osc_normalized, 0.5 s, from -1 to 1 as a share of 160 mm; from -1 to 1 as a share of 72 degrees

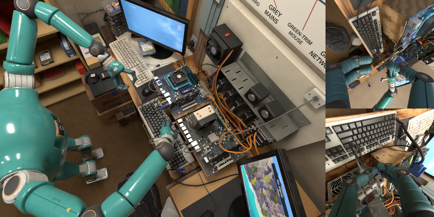R 667 -155 960, 33 58 -74, -9 80 59, 0, tips 0 -12 145, 12 1 146, -12 9 147. L 553 107 1002, 43 -64 -63, 81 -4 59, 30, tips 0 24 130, 12 -23 131, -12 -23 131. Base. Camera 530 -395 1776, 16 38 -91, 94 -34 2

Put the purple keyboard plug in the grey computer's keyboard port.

[0.015, 0.003, -0.001, 0.009, -0.061, -0.076, 1.00, 0.000, 0.000, 0.000, 0.000, 0.000, 0.000, 0.000, 0.000, 0.000, 0.000, 0.000, 0.000, 0.000, 0.000, 0.000, 0.53, 0.000, 0.000, 0.000, 0.000, 0.000, 0.000, 0.000, 0.000, 0.000, 0.000, 0.000, 0.000]
